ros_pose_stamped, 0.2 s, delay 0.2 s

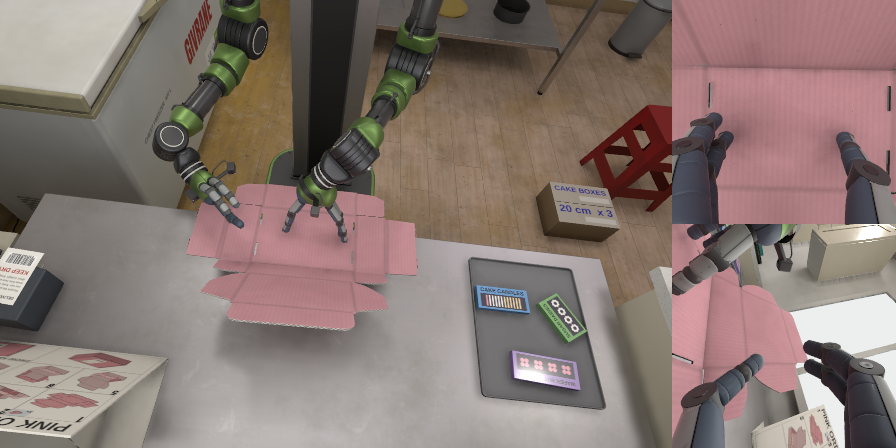R 549 -157 900, 67 73 17, -6 -18 98, 43, tips 0 -31 146, 12 29 147, -12 29 147. L 515 18 814, 32 2 -95, -5 -100 -3, 121, tips 0 69 148, 12 -74 147, -12 -65 150. Base. Camera 984 46 1624, -52 2 -85, -9 99 8
right_pose: {position: {x: 0.5486, y: -0.1565, z: 0.9000}, orientation: {x: 0.257, y: 0.591, z: 0.723, w: 0.249}}
right_gripper: {position: 0.0431}
right_thumb: {thumb_x: 0.0000, thumb_y: -0.0309, thumb_z: 0.1461}
right_index: {index_x: 0.0115, index_y: 0.0292, index_z: 0.1469}
right_middle: {middle_x: -0.0115, middle_y: 0.0292, middle_z: 0.1469}
left_pose: {position: {x: 0.5154, y: 0.0180, z: 0.8141}, orientation: {x: -0.986, y: 0.025, z: -0.162, w: 0.013}}
left_gripper: {position: 0.1210}
left_thumb: {thumb_x: 0.0000, thumb_y: 0.0687, thumb_z: 0.1484}
left_index: {index_x: 0.0115, index_y: -0.0740, index_z: 0.1467}
left_middle: {middle_x: -0.0115, middle_y: -0.0648, middle_z: 0.1500}
base: {forward: 0.0000, left: 0.0000, turn_left: 0.000}

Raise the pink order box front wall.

right_pose: {position: {x: 0.4544, y: -0.1072, z: 0.8610}, orientation: {x: 0.608, y: 0.374, z: 0.683, w: 0.156}}
right_gripper: {position: 0.0196}
right_thumb: {thumb_x: 0.0000, thumb_y: -0.0142, thumb_z: 0.1431}
right_index: {index_x: 0.0115, index_y: 0.0150, index_z: 0.1450}
right_middle: {middle_x: -0.0115, middle_y: 0.0150, middle_z: 0.1450}
left_pose: {position: {x: 0.5381, y: 0.0666, z: 0.8126}, orientation: {x: -0.996, y: 0.026, z: -0.090, w: 0.008}}
left_gripper: {position: 0.1261}
left_thumb: {thumb_x: 0.0000, thumb_y: 0.0743, thumb_z: 0.1459}
left_index: {index_x: 0.0115, index_y: -0.0732, index_z: 0.1470}
left_middle: {middle_x: -0.0115, middle_y: -0.0730, middle_z: 0.1470}
base: {forward: -0.0001, left: 0.0000, turn_left: 0.000}
